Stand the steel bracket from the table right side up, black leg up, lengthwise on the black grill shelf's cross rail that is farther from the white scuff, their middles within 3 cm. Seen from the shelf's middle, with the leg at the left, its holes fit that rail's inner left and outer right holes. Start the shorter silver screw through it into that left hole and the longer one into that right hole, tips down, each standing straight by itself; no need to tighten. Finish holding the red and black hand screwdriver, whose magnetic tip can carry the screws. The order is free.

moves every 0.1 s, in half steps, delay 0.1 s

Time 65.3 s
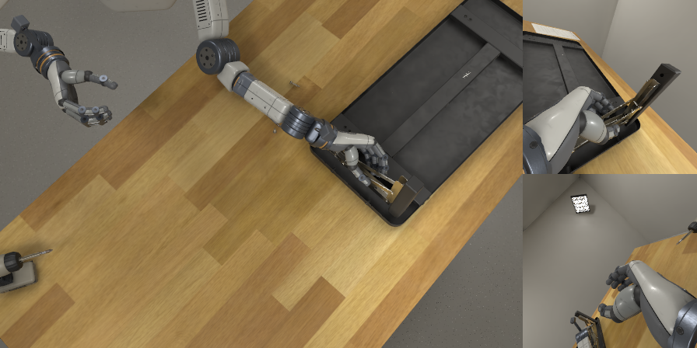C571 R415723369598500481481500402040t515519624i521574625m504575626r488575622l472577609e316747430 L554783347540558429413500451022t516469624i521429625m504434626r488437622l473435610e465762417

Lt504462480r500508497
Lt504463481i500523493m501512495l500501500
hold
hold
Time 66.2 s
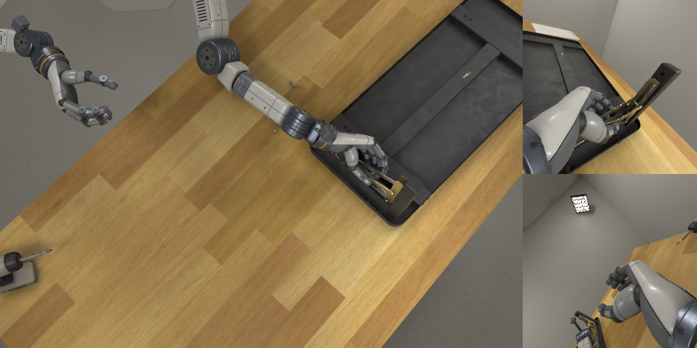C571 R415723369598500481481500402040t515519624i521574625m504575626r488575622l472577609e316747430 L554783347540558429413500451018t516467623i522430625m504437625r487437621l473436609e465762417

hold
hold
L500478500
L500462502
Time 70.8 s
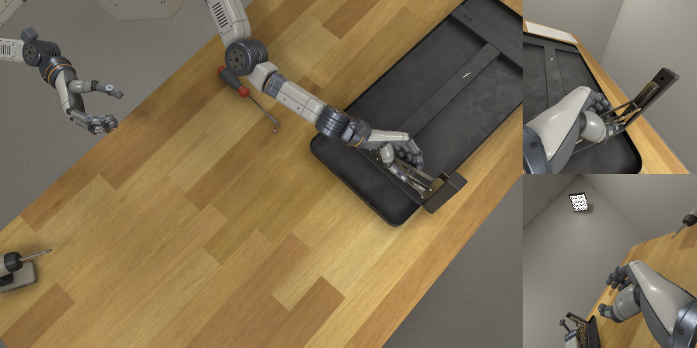C571 R415733369598500481481500402040t515519624i521574625m504575626r488575622l472577609e316756430 L575782348545552427415501448018t515467623i520430625m503437625r488436621l473436610e482762416

hold
L498504502497502496500
L500508502495504495500
hold
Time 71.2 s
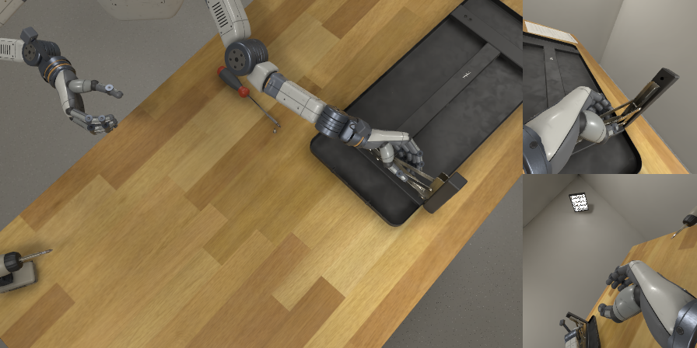C571 R415733369598500481481500402040t515519624i521574625m504575626r488575622l472577609e316756430 L575782348545551426414501449018t515467623i520430625m503437625r488436621l473436610e482763417

hold
hold
hold
L500498502
hold
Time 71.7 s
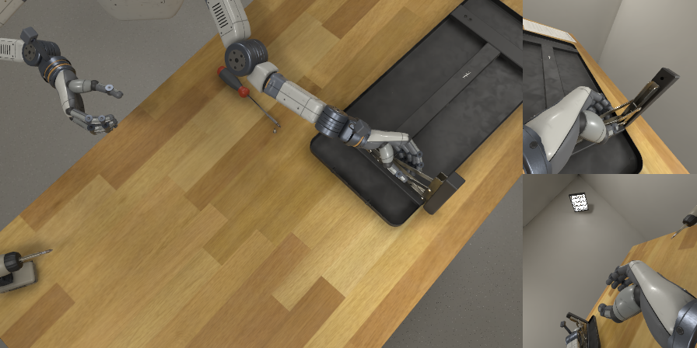C571 R415733369598500481481500402040t515519624i521574625m504575626r488575622l472577609e316756430 L575783348544549425414502450018t515467623i520430625m503437625r488436621l473436610e482764417

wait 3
Lt503467484i501522493m501510495r500504499
Lt501474490i501517495m501508497r500503499
Lt500482494i500513497m501506498r499502500
Lt499487496i500510497m501504498r499501500
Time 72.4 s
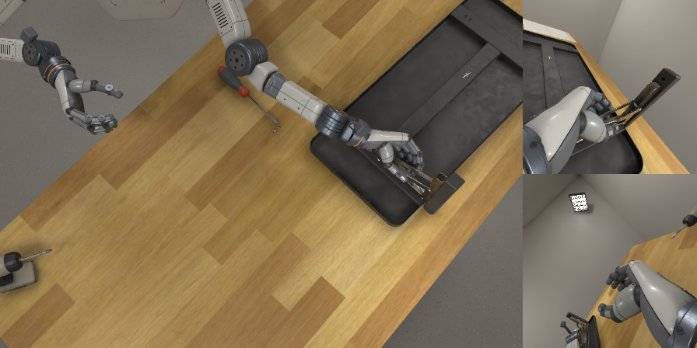C571 R415733369598500481481500402040t515519624i521574625m504575626r488575622l472577609e316756430 L575783348545549425414502450018t515467624i521430625m504437625r488436621l473436610e482764417

Lt499490497i500508498m501503498r500502500
Lt500491497i500506498r500503499
Lt500492498i500504499m500502499
Lt501493498i500503499
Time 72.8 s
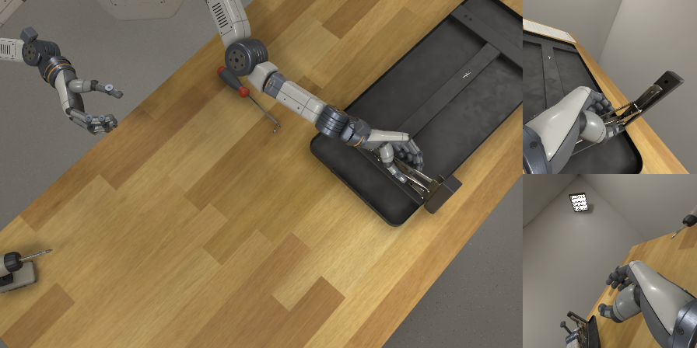C571 R415733369598500481481500402040t515519624i521574625m504575626r488575622l472577609e316756430 L575783348545549425414502450021t514470624i521431624m504437625r487436621l473436610e482764417

L500500502498498502500i500502500m500501500r500502500
L498500502496498503500t501493499
L498500500496500503500t501494499
L498500500498500502500t501495499
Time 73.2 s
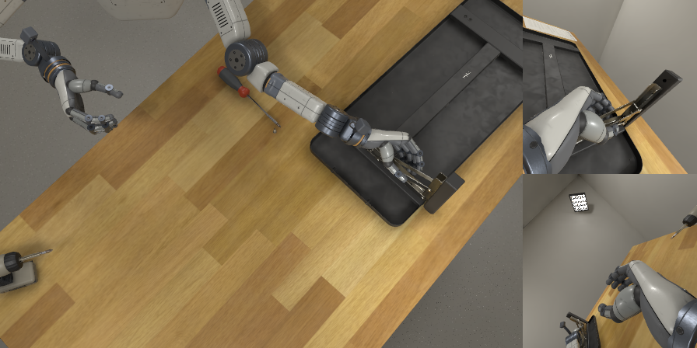C571 R415733369598500481481500402040t515519624i521574625m504575626r488575622l472577609e316756430 L575783349545549425414500449021t514469624i521430625m504436626r487435622l473436610e482764417

hold
Lt500494499i500504500m501503499l500501500
hold
R500500500 Li500504499
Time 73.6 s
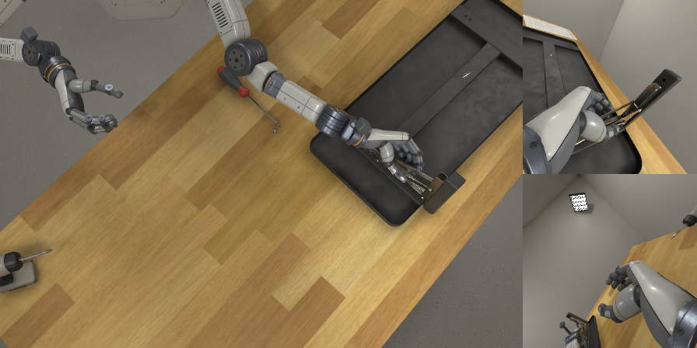C571 R415733369598500481481500402040t515519624i521574625m504575626r488575622l472577609e316756430 L575783349544549425414499449021t515470625i521430625m504436626r487436622l473436609e482764417

L500498498m500503499
L502498498500502500500
hold
hold
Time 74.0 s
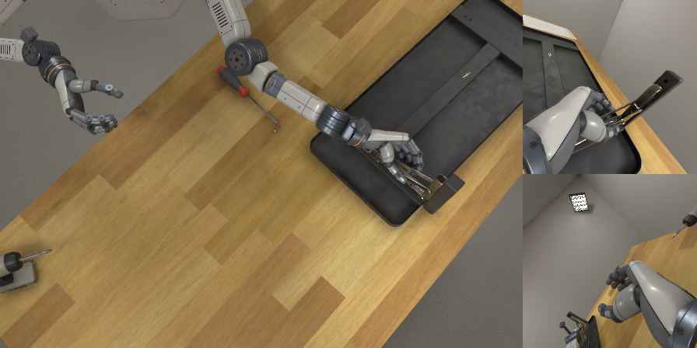C571 R415733369598500481481500402040t515519624i521574625m504575626r488575622l472577609e316756430 L575783348543549424414499450021t515470625i521431625m504437626r487436622l473437609e482764417

hold
L500502502t500496499i500501500m500501500r500501500
Lt500499500i500500501m500501500r500499500
Lt500502500i500498500m500498500r500498500l500498500
Lt500505500i500496500m500496500r500495500l500495500
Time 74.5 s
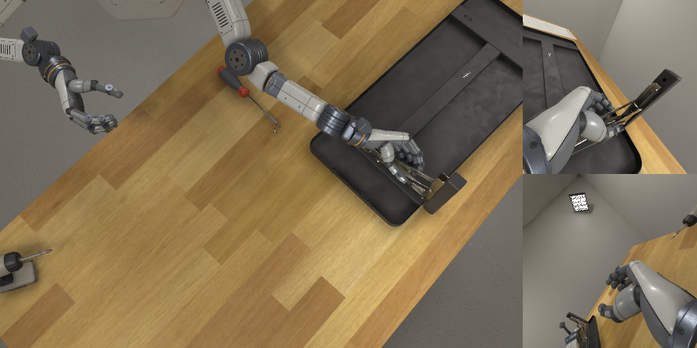C571 R415733369598500481481500402040t515519624i521574625m504575626r488575622l472577609e316756430 L575783348544549424414499450023t515471625i521430626m504436626r487435622l473436609e482764417

Lt500513499i500489499m500489499r500489500l500488500
Lt500514499i500488500m500484499r500488500l500487500
Lt500510499i500494500m500489499r500490500l500488500
Lt500504500i500501500m500495500
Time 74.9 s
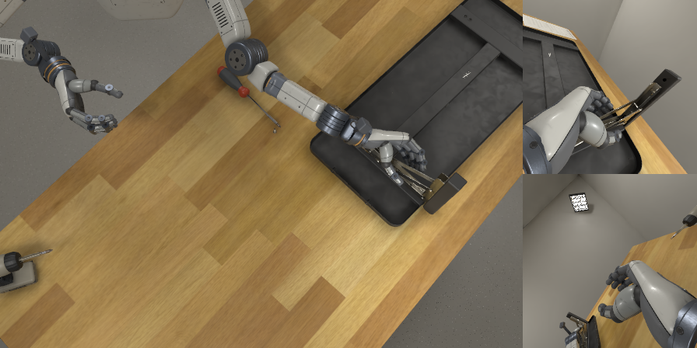C571 R415733369598500481481500402040t515519624i521574625m504575626r488575622l472577609e316756430 L575783349544549424414499450047t515483624i521419625m504423625r487424622l473424610e482764417

Lr501498500
Lm500501500
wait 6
R500498500 L502498500
R500488500e498486500 L502488500e502486500
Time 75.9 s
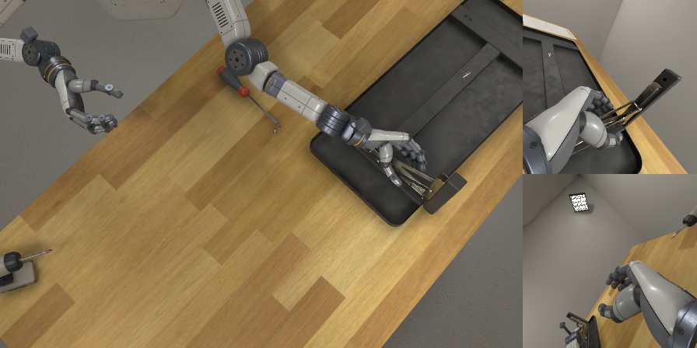C571 R415733369598500481481500402040t515519624i521574625m504575626r488575622l472577609e316756430 L575783349544549424414499450049t515485624i521421625m504422625r488421622l473419610e482764417

R500472500e498472500 L500472500e500472500
R500458500e500460500 L498458500e500462500
R500450500e500454498 L500450500e500456498
R500448500e500452498 L500450500e499454496
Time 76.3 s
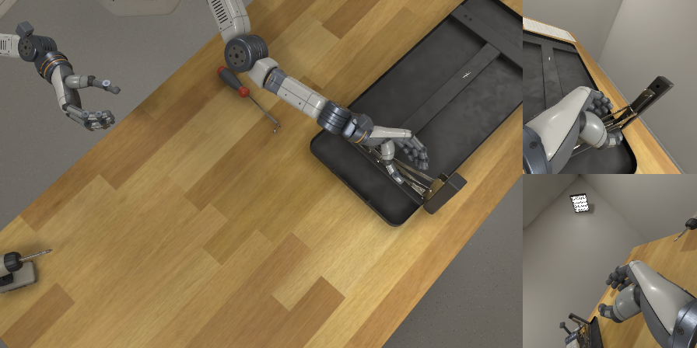C571 R415727369598500481481500402040t515519624i521574625m504575626r488575622l472577609e316750430 L575777348544549424414499450049t515485624i521421625m504422625r488421622l473419610e482759417

R500456500e500456500 L500456500e500458498
R500462500e498460502 L500460500e500460500
R500460500e500460500 L500460500e500460500
R500460500e500460500 L500460500e500460500
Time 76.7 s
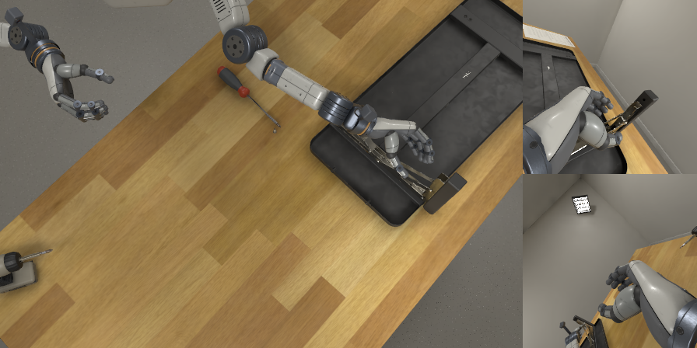C571 R415716369598500481481500402040t515519624i521574625m504575626r488575622l472577609e316740429 L575767348544549424414499450049t515485624i521421625m504422625r488421622l473419610e482749417

R500460500e500460500 L500460500e500460500
R500462500e500462502 L500462500e500460500
R500460500e500460502 L500462500e500460500
R500462500e500462502 L500464500e500460502
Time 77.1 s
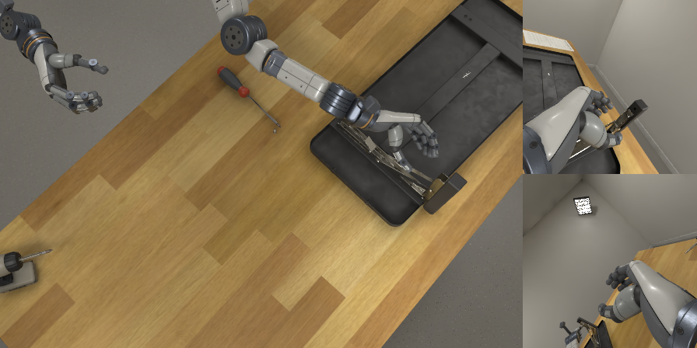C571 R415706369598500481481500402040t515519624i521574625m504575626r488575622l472577609e316729429 L575757348544549424414499450049t515485624i521421625m504422625r488421622l473419610e482738417

R500470500e499466504 L500470500e503462504
R500486500 L500484500e502478502
L500496500
hold
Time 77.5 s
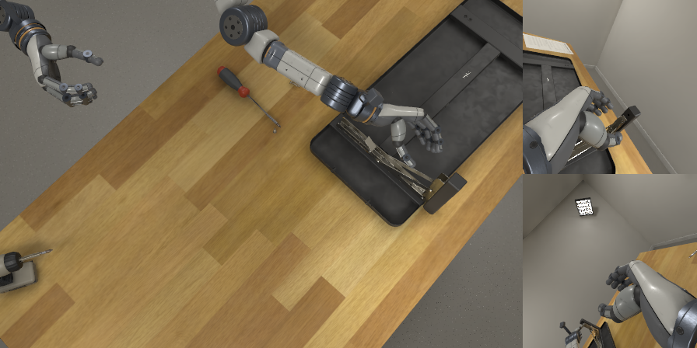C571 R415701369598500481481500402040t515519624i521574625m504575626r488575622l472577609e316724430 L575752348544549424414499450049t515485624i521421625m504422625r488421622l473419610e483732417

hold
hold
L497502505502500500500
L476518524509500494500
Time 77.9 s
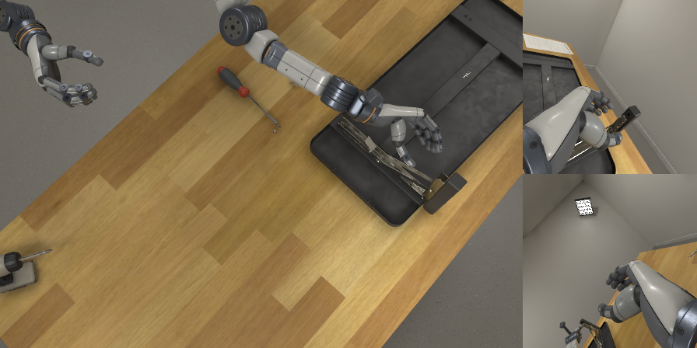C571 R415701369598500481481500402040t515519624i521574625m504575626r488575622l472577609e316725430 L575752348544549424414499450049t515485624i521421625m504422625r488421622l473419610e482733417

L453536546519500491500
L440542556520500489500
L441542560520498489500
L443544560522498488500e436562545
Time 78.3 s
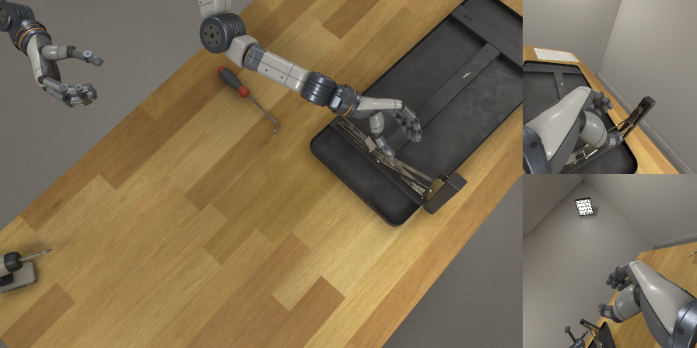C571 R415701369598500481481500402040t515519624i521574625m504575626r488575622l472577609e316725430 L565760359547555431414511450049t515485624i521421625m504422625r488421622l473419610e470743420

L443544558522500488500e456566562
L440544556522500488500e468568578
L442544554522500488500e480560584
L449546549520500489500e489548583
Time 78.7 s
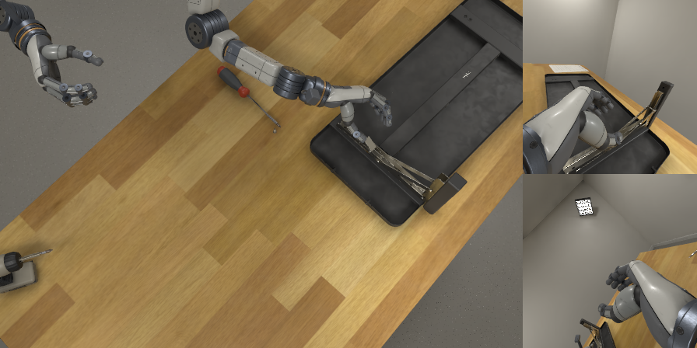C571 R415701369598500481481500402040t515519624i521574625m504575626r488575622l472577609e316725430 L553769372553561441416527453049t515485624i521421625m504422625r488421622l473419610e459758433

L456548542517500491500e498538573
L470546529e506526558
L483544517e513516542
L489546510500500500500e518510534
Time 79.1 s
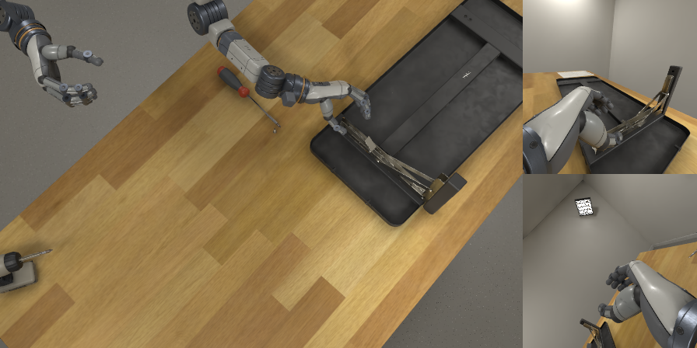C571 R415701369598500481481500402040t515519624i521574625m504575626r488575622l472577609e316725430 L545779381556564447418536456049t515485624i521421625m504422625r488421622l473419610e458766449

L491544508e519508527
L495526505e513506516
L498508502
hold
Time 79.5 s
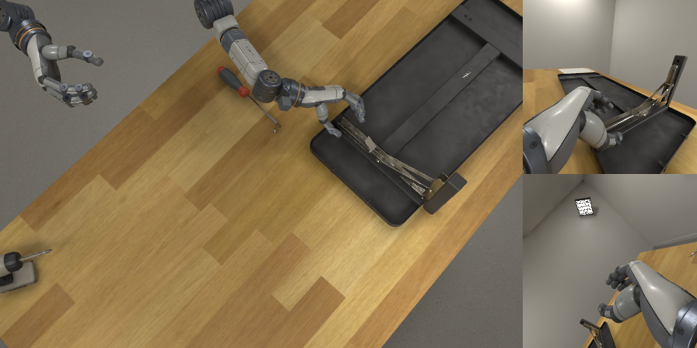C571 R415701369598500481481500402040t515519624i521574625m504575626r488575622l472577609e316725430 L543787383556564448418536456049t515485624i521421625m504422625r488421622l473419610e461768455

hold
L507502505
L512504510e516502512
L510504511e521502515
L505502507e516502512
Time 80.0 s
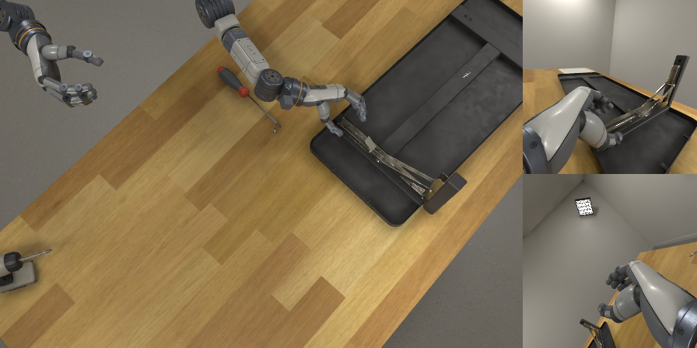C571 R415701369598500481481500402040t515519624i521574625m504575626r488575622l472577609e316725430 L544787384556564448418536456049t515485624i521421625m504422625r488421622l473419610e463768456

L505500503e513500508
L505500503e513500508
Le509500505
hold
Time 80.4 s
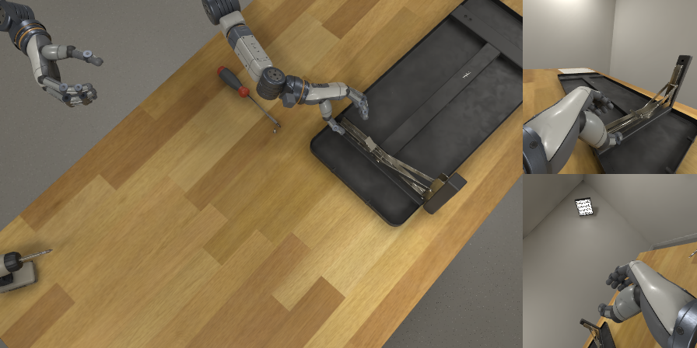C571 R415701369598500481481500402040t515519624i521574625m504575626r488575622l472577609e316725430 L546787385556564448418536456049t515485624i521421625m504422625r488421622l473419610e466768459

hold
Le507500503
L502500500
hold
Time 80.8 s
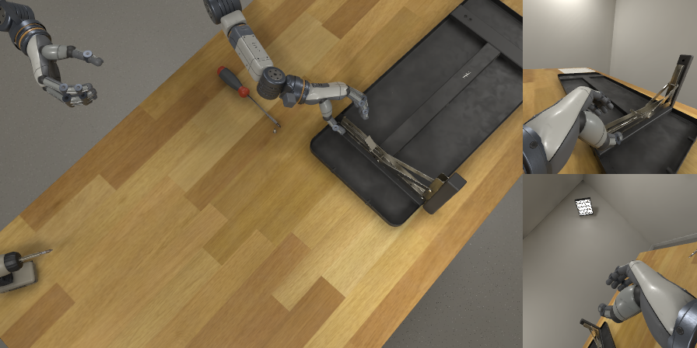C571 R415701369598500481481500402040t515519624i521574625m504575626r488575622l472577609e316725430 L546787385556564448418536456049t515485624i521421625m504422625r488421622l473419610e467768459

L500500500
hold
hold
Le511500506
L500500502
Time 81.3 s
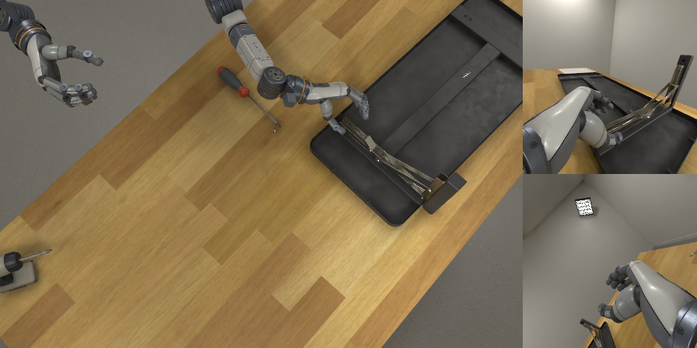C571 R415701369598500481481500402040t515519624i521574625m504575626r488575622l472577609e316725430 L546787385556564448418536456049t515485624i521421625m504422625r488421622l473419610e467768459

L502500502
hold
hold
hold
L494500501e509500505
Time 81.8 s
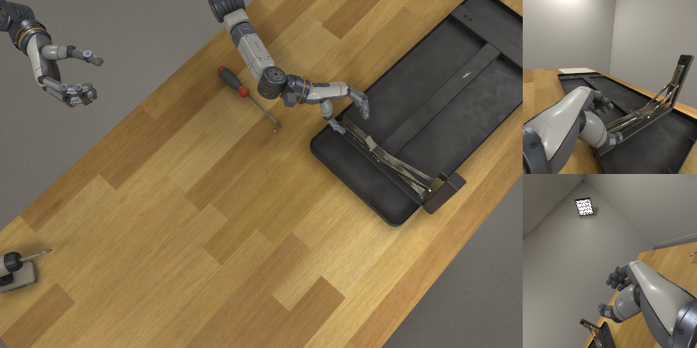C571 R415701369598500481481500402040t515519624i521574625m504575626r488575622l472577609e316725430 L546787385556564448418536456049t515485624i521421625m504422625r488421622l473419610e469768460

L488500502e510500511
L482502513e508502523
L476502524e508504537
L477502530e513504542
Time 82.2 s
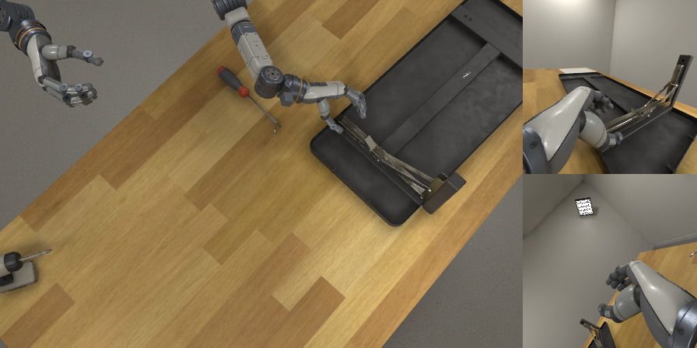C571 R415701369598500481481500402040t515519624i521574625m504575626r488575622l472577609e316725430 L544787386556564448418536456049t515485624i521421625m504422625r488421622l473419610e470769463

L482504527e516500538
L497504519e518498525
L510504513e519496515
Le513496508
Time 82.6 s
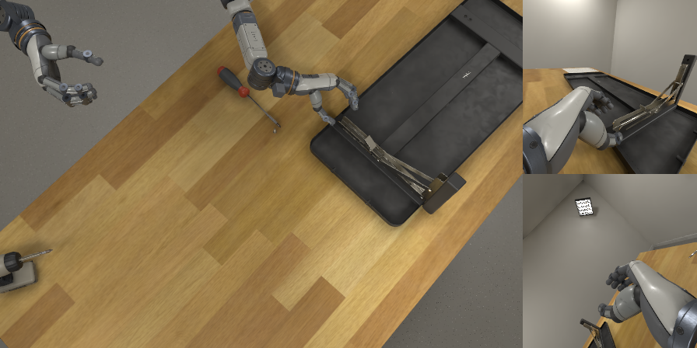C571 R415701369598500481481500402040t515519624i521574625m504575626r488575622l472577609e316725430 L541788392557564448418536455049t515485624i521421625m504422625r488421622l473419610e474769472

L502500502
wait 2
L502500500
hold
L502500498
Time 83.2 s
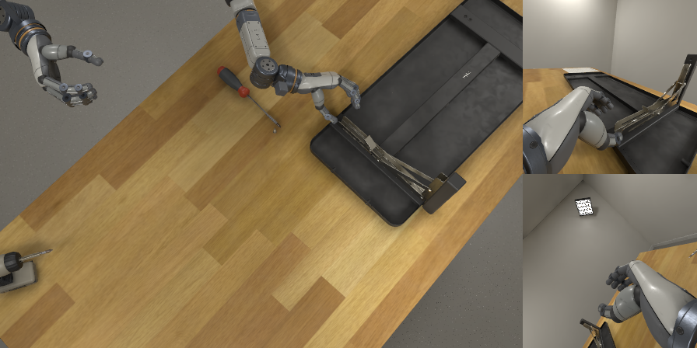C571 R415701369598500481481500402040t515519624i521574625m504575626r488575622l472577609e316725430 L542788393556564448418536456049t515485624i521421625m504422625r488421622l473419610e475768472

L502500498
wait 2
L502500500
hold
L502500498
Lt500499500
hold
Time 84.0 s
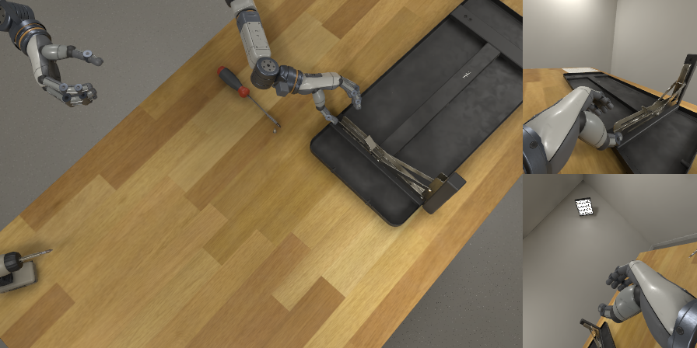C571 R415701369598500481481500402040t515519624i521574625m504575626r488575622l472577609e316725430 L542788392556564448418536456049t514485624i521421625m504422625r488421622l473419610e475768472

Lt501499500
hold
L502500500
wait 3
L502500498t501499500
hold
hold
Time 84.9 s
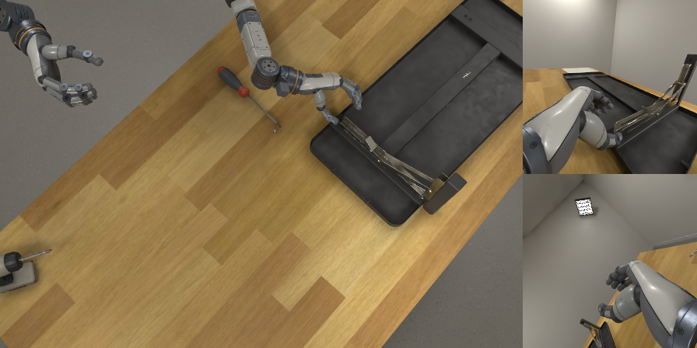C571 R415701369598500481481500402040t515519624i521574625m504575626r488575622l472577609e316725430 L542788392556564448418536456049t515485624i521421625m504422625r488421622l473419610e476768471

L500500502t502499500
L493498509
L483492517
L475458522t499500500
L471424523
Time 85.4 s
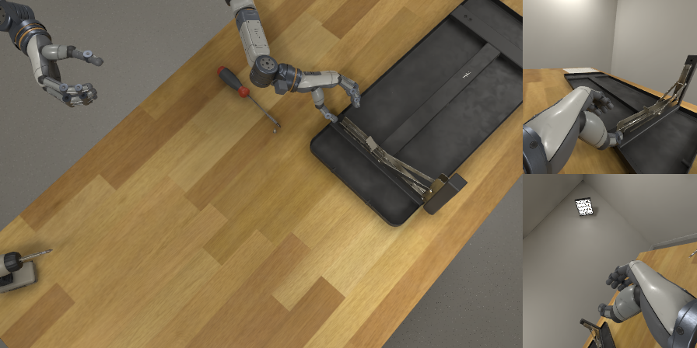C571 R415701369598500481481500402040t515519624i521574625m504575626r488575622l472577609e316725430 L540786395556564448418536456048t516484624i521421625m504422625r488421622l473419610e474769475

L474408512
L478414504e504500487
L488446500
L496484499
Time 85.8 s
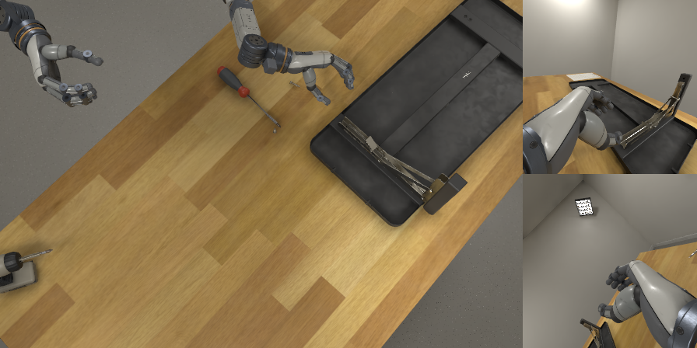C571 R415701369598500481481500402040t515519624i521574625m504575626r488575622l472577609e316725430 L535769397556564448418536455048t515484624i521421625m504422625r488421622l473419610e473769474

hold
hold
hold
Lt499503500i499496501m500505498r500501500
Lt500511502i498487502m500521488r500515494l500504500
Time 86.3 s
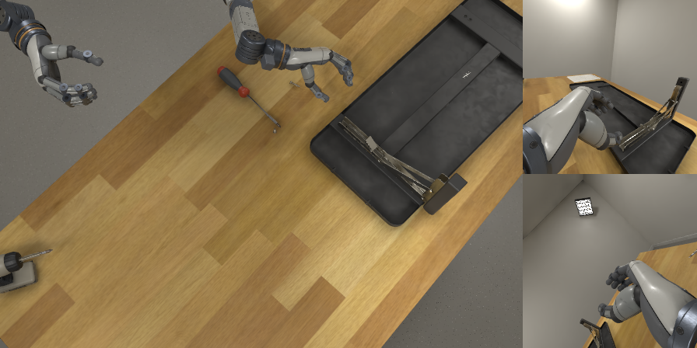C571 R415701369598500481481500402040t515519624i521574625m504575626r488575622l472577609e316725430 L534767397557564448418536455048t515485624i521421625m504422625r488421622l473419610e473769474

Lt500521500i496481500m501532468r501534476l504528491
Lt500523498i495479497m502527459r502536457l506540473
Lt500517497i496486497m502514467r502522456l505533456
Lm501503484l502514462
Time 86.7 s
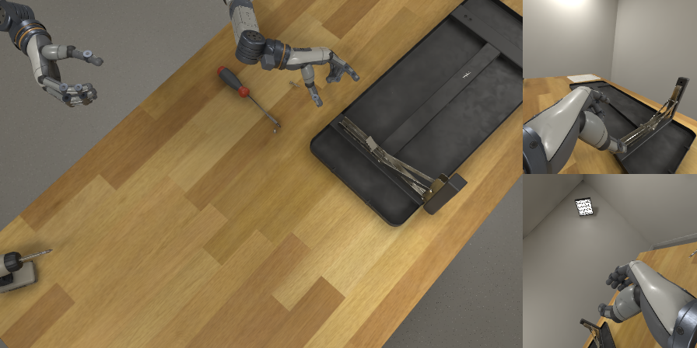C571 R415701369598500481481500402040t515519624i521574625m504575626r488575622l472577609e316725430 L534767397557564448418536455065t515506624i516399625m505455588r489458588l478455592e473769474

Lm500502493l500502481
Lm500500495l501500495
L502502498t500493501i500505501r500499496l500500496
L506516489493494507500e508498487
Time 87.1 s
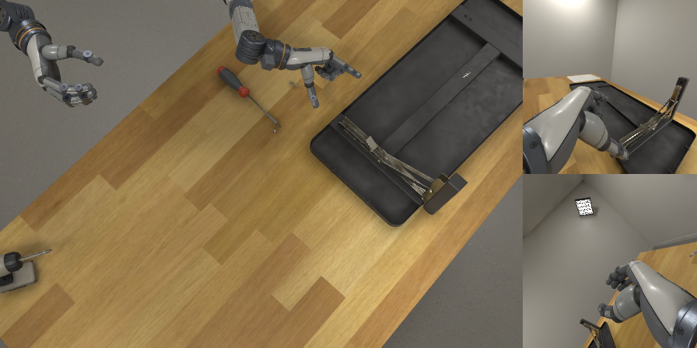C571 R415701369598500481481500402040t515519624i521574625m504575626r488575622l472577609e316725430 L535767397557564448418536455071t515512623i515395624m506457576r490460570l479461563e473769474

L513530480486488514500t500491501i500509501e514496471
L518538475485484517500t500493501i500507501r500500499e506496463
L518538475485484517500t500491500i500510499e495498460
L516538475483484519500t500489494i500513490e493498461
